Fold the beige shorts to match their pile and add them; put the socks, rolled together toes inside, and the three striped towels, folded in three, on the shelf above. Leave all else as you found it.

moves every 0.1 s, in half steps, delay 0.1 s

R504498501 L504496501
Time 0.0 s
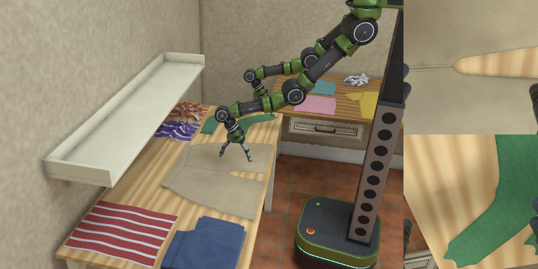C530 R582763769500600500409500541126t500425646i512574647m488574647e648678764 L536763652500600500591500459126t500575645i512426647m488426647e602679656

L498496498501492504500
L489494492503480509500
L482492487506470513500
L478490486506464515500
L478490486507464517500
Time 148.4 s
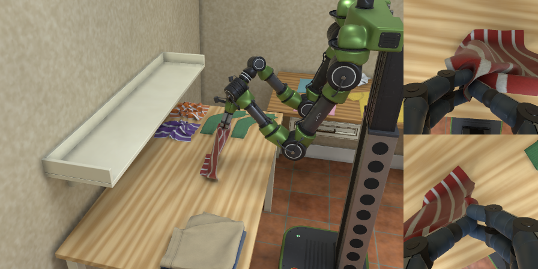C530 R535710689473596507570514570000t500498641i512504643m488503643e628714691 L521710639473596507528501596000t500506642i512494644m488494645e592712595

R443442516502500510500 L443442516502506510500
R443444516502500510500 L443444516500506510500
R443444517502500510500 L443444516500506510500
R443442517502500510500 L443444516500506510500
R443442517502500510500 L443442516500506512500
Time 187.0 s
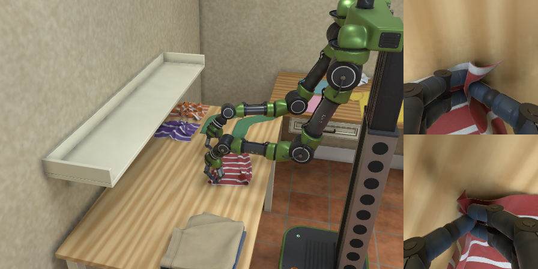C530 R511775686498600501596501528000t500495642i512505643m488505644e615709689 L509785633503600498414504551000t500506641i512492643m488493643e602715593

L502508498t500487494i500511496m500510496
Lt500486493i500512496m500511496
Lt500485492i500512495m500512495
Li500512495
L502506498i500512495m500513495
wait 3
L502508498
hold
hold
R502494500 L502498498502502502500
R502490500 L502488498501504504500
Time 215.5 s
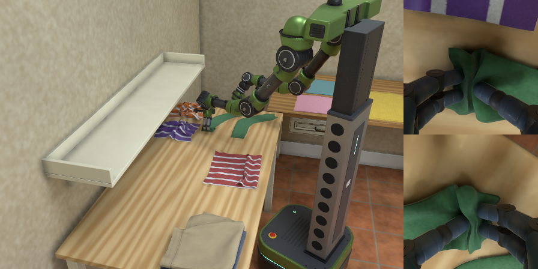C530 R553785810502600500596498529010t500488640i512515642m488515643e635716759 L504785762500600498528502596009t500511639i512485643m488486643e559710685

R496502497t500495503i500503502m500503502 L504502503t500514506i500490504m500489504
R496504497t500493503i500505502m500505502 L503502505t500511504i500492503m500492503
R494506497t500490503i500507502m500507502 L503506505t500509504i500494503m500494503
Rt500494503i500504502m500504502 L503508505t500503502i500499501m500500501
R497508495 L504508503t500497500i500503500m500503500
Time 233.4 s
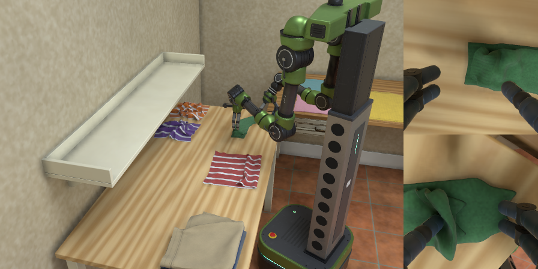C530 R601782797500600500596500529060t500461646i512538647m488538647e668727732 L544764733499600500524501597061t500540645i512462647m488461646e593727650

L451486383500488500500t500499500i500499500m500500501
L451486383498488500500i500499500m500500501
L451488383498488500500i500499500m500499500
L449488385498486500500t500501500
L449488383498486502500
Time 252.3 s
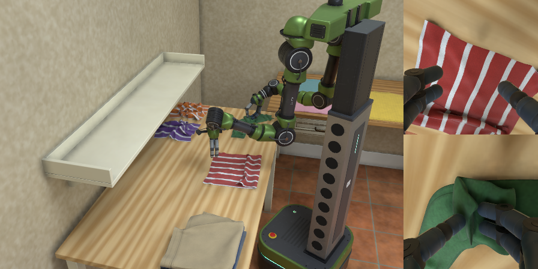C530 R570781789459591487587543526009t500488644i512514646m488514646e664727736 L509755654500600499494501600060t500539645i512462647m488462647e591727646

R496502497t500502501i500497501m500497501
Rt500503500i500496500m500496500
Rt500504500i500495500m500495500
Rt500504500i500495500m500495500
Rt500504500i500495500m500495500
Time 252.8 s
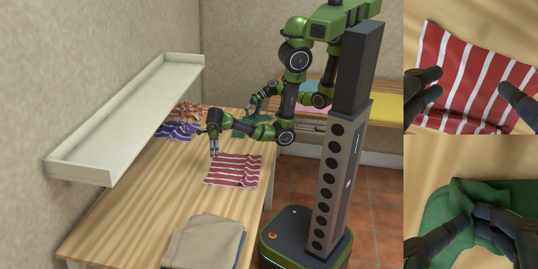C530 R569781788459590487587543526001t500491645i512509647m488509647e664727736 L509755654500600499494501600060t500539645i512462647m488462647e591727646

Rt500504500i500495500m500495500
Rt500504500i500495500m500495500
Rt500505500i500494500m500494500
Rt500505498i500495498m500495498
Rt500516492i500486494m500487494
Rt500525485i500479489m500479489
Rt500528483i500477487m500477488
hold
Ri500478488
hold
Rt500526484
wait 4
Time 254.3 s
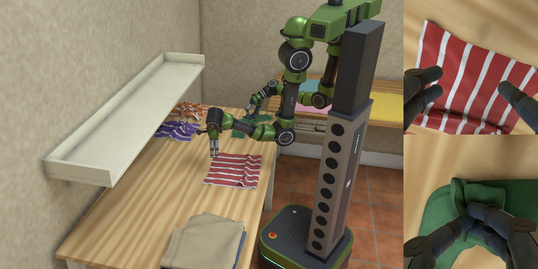C530 R569781788459590487587543526000t500495646i512505647m488504647e664727736 L509755654500600499494501600060t500539645i512462647m488462647e591727646

hold
R508496501500500502500
R514492504499500504500
R519490505
R521490507499500506500
R523490506
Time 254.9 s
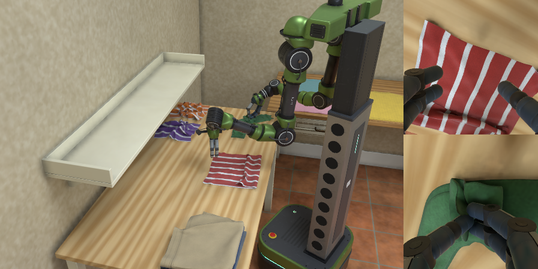C530 R572779789457589487586545526000t500495646i512504647m488504647e665727735 L509755654500600499494501600060t500539645i512462647m488462647e591727646

R527492506499498506500
R529492507499500506500
R529492507499500506500
R529492507497500506500
R528492504
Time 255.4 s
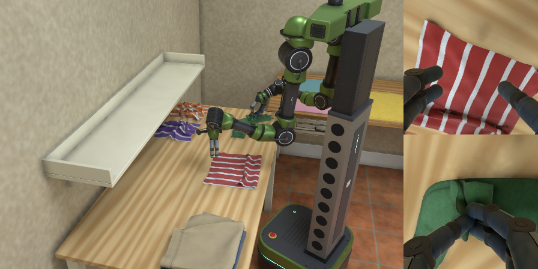C530 R577778791454588486584548526000t500495645i512504647m488504647e666727733 L509755654500600499494501600060t500539645i512462647m488462647e591727646

R520494503
R510496502500500502500
hold
hold
R502500498
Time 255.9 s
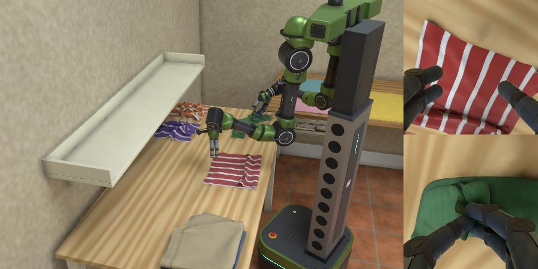C530 R580777791452586485583550526000t500495645i512503647m488504647e667727732 L509755654500600499494501600060t500539645i512462647m488462647e591727646

hold
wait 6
R516494502
R529490507500500502500
R541486508
R543486509499500504500
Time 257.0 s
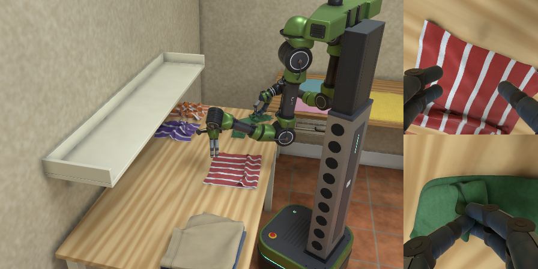C530 R582777792452586485582550526000t500495645i512503647m488504647e668727731 L509755654500600499494501600060t500539645i512462647m488462647e591727646

R543486509497500504500
R543488509497500504500
R539496508497500504500
R537504508499500504500
R535508507499500506500
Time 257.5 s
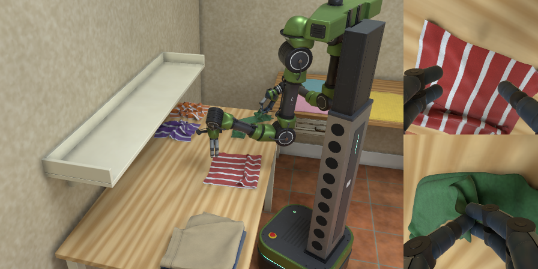C530 R592774794449584484581554525000t500495645i512503647m488504647e669727729 L509755654500600499494501600060t500539645i512462647m488462647e591727646

R533510507
R533510507497500504500
R533510507497500504500
R527512506
R521514505
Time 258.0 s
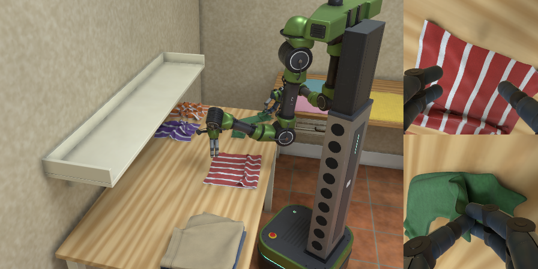C530 R599776796446582483579557524000t500495645i512503647m488504647e669727728 L509755654500600499494501600060t500539645i512462647m488462647e591727646

R517514505
R518514503
R518514503
R516512502
R512508502
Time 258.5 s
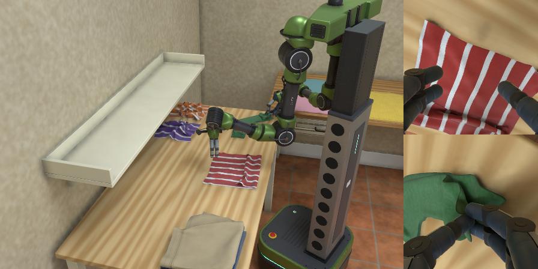C530 R603780797446582483579557524000t500495645i512503647m488504647e669727729 L509755654500600499494501600060t500539645i512462647m488462647e591727646

hold
hold
hold
R500496500502500502500i500480489m500479489
R502494500t500519490i500485492m500485492
R504494501502500498500t500501497i500501497m500501497
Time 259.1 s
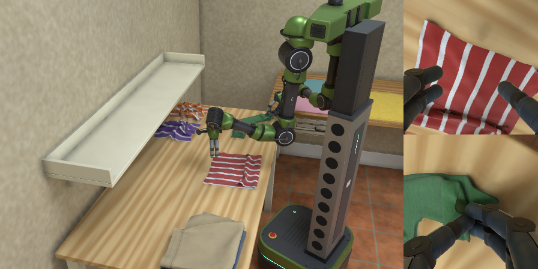C530 R604780797445582483578557524000t500495645i512503647m488504647e669727729 L509755654500600499494501600060t500539645i512462647m488462647e591727646

R506494501503500494500t500497500i500503499m500503499
R508494501504500488500t500487501i500512500m500512500
R510492503504500486500t500491501i500507500m500506500
R514492504504500486500t500487500i500513500m500512500
R514490504504500486500t500496500i500504500m500504500
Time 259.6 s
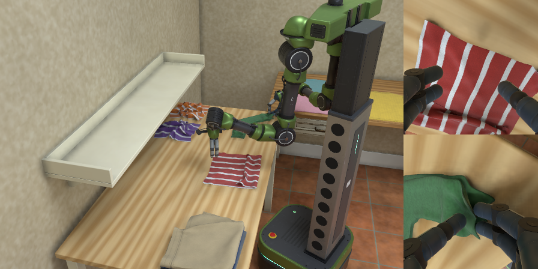C530 R605779798452586486583550526013t500484645i512514646m488514646e669727728 L509755654500600499494501600060t500539645i512462647m488462647e591727646

R508482501504500484500t500491500i500510500m500510500
R498472498507500479500t500492500i500508500m500508500
R493466495508500475500
R487466494508500473500t500497500
R477476492508500473500t500496500i500504500m500505500
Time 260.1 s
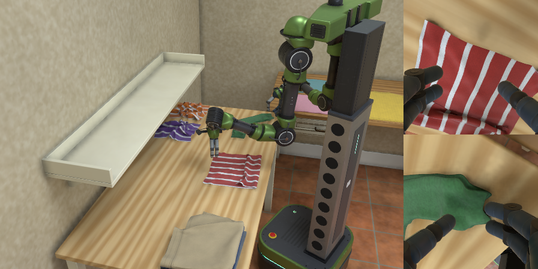C530 R606774798465593490589537528033t500474645i512524646m488524646e670727727 L509755654500600499494501600060t500539645i512462647m488462647e591727646

R463488488508500473500m500504500
R454498485508500473500
R450500484508500473500
R450500484510500473500
R454500485508500475500
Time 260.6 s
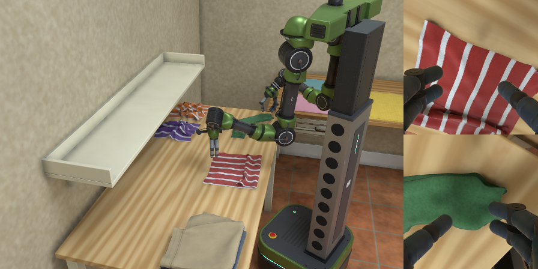C530 R596773795488599497595512529040t500471645i512527646m488528647e668727731 L509755654500600499494501600060t500539645i512462647m488462647e591727646

R469500489507500483500
hold
R498498498500500498500
R502498500
hold
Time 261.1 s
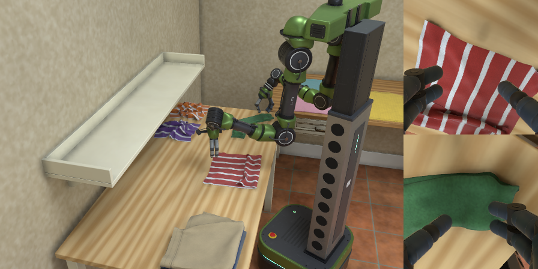C530 R592773794496600499595504530040t500471645i512527646m488528647e666727733 L509755654500600499494501600060t500539645i512462647m488462647e591727646

R502502500t500499500i500502500m500501500
R500508498500500498500
R498516498503500496500
R496520497503500494500
R496522497
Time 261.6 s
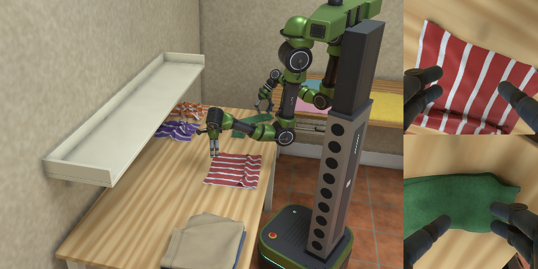C530 R592775794498600500596502530042t500470645i512529646m488529647e666727734 L509755654500600499494501600060t500539645i512462647m488462647e591727646

R498522498501500494500
R498522498501500494500
R498520498
R500520498
R502518500
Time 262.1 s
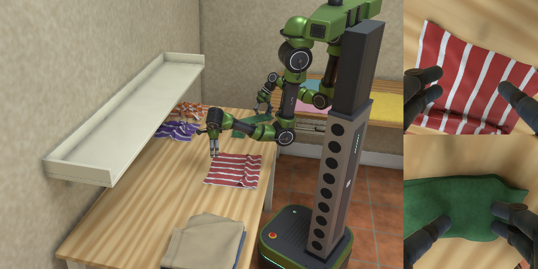C530 R591780794502600500595498530042t500470645i512529646m488529647e665727734 L509755654500600499494501600060t500539645i512462647m488462647e591727646

R502516500500500498500
R502510498
hold
hold
hold
hold
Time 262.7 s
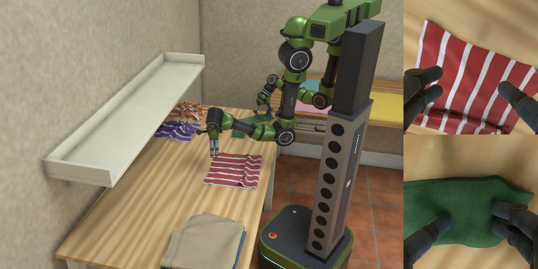C530 R591783793503600501595497530042t500470645i512529646m488529647e664727734 L509755654500600499494501600060t500539645i512462647m488462647e591727646

R502500500
R502502500
R502504500
R502506500
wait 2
R502504498t500501500i500499500m500499500
R500504498t500509498i500494499m500493499
R498504498t500517495i500487497m500487497
